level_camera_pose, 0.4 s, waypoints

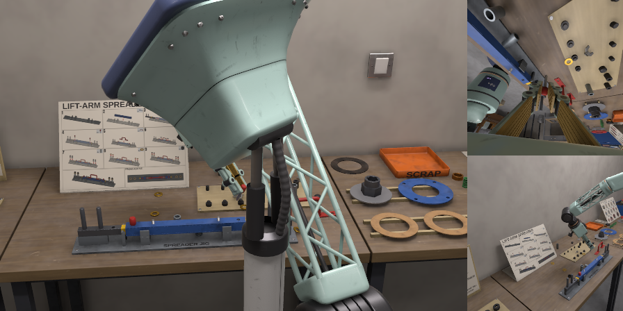R 7 752 1408, 51 81 -28, 50 -2 87, 16. Base. Camera 869, 0 42 91, 100 0 0
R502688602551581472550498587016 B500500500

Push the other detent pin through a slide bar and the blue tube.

R498688583569552449560499580000
